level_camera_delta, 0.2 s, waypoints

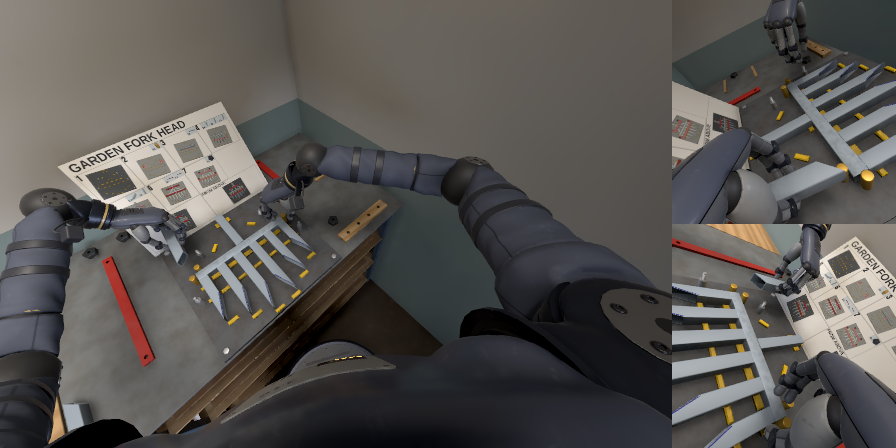R -154 515 375, 0 100 0, -100 0 10, 31, tips 15 24 124, 24 70 126, 7 70 125, -10 40 66, -21 39 60. L -441 533 296, 17 97 -20, -74 -1 -67, 19, tips 15 -30 124, 24 -64 126, 7 -64 125, -10 -42 56, -22 -42 51. Base. Head -14 56. Camera 1478, 0 83 56, 100 0 0

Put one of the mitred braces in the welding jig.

R500500500500500500500t500500500i500500500m500501500r500500500l501500499 L534497511500534500486t502478493i498513496m499510496r500500500l501501500 B500500500
